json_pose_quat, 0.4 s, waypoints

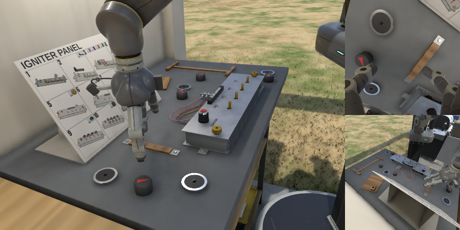R 666 218 76, -1 -1 -100, 7 -100 1, 96, tips 0 -66 176, 30 125 157, 0 53 178, -30 121 160. Base. Camera 538 795 428, 8 -89 -46, -100 -5 -8
{"arm": {"position": [0.666, 0.218, 0.076], "rotation": [0.007, 0.999, 0.037, -0.007], "gripper": 0.096, "thumb": [0.000, -0.066, 0.176], "index": [0.030, 0.125, 0.157], "middle": [0.000, 0.053, 0.178], "ring": [-0.030, 0.121, 0.160]}, "base": [0.000, 0.000, 0.000]}

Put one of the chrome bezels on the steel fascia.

{"arm": {"position": [0.735, 0.268, 0.061], "rotation": [0.005, 0.993, -0.117, -0.001], "gripper": 0.069, "thumb": [0.000, -0.051, 0.176], "middle": [0.000, 0.039, 0.168], "ring": [-0.030, 0.125, 0.157]}}
